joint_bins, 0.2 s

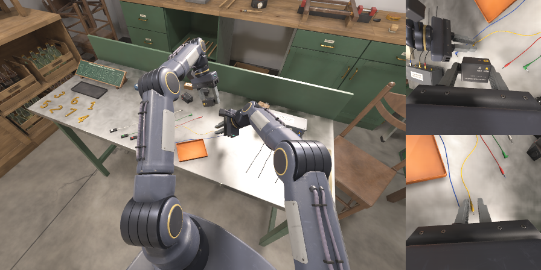R joints -39 84 -11 43 36 49 68, 532 303 22, -5 61 -79, 80 50 33, 18. L joints 26 56 11 36 -4 101 -12, 573 373 130, -16 -48 -86, -14 88 -46, 60. Torso joints 528. Camera 36 46 685, 51 35 -79, 57 -82 0

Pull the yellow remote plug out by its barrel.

128 128 128 128 128 128 128 41 128 128 128 128 128 128 128 115 128
